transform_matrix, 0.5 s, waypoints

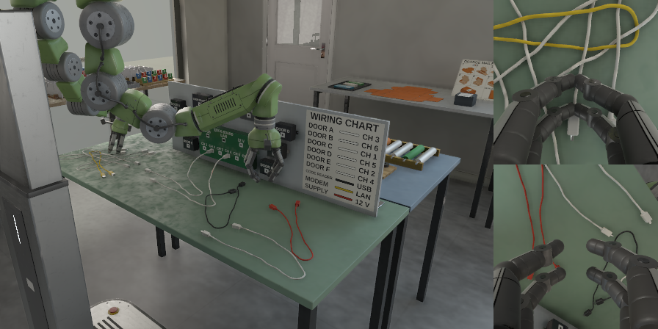R 350 -505 187, 0 0 -100, -72 69 0, 24, tips 18 -20 147, 18 20 146, -18 20 146, -18 -20 147. L 425 439 25, -30 17 -94, 49 87 0, 0, tips 19 4 147, 18 -6 148, -18 -6 146, -18 4 146. Base. Camera -519 -1181 665, 71 60 -37, 65 -76 0
right matrix: -0.695 -0.719 0.001 0.350 -0.719 0.695 0.004 -0.505 -0.004 0.002 -1.000 0.187; gripper: 0.024; thumb: 0.018 -0.020 0.147; index: 0.018 0.020 0.146; middle: -0.018 0.020 0.146; ring: -0.018 -0.020 0.147
left matrix: -0.818 0.492 -0.298 0.425 0.461 0.870 0.172 0.439 0.344 0.003 -0.939 0.025; gripper: 0.000; thumb: 0.019 0.004 0.147; index: 0.018 -0.006 0.148; middle: -0.018 -0.006 0.146; ring: -0.018 0.004 0.146
base: 0.000 0.000 0.000

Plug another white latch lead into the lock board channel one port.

right matrix: -0.695 -0.719 0.001 0.349 -0.719 0.695 0.005 -0.505 -0.004 0.003 -1.000 0.187
left matrix: -0.817 0.492 -0.300 0.423 0.461 0.871 0.171 0.434 0.345 0.001 -0.938 0.019; thumb: 0.019 -0.028 0.125; index: 0.018 0.038 0.112; middle: -0.018 0.034 0.116; ring: -0.018 -0.037 0.114
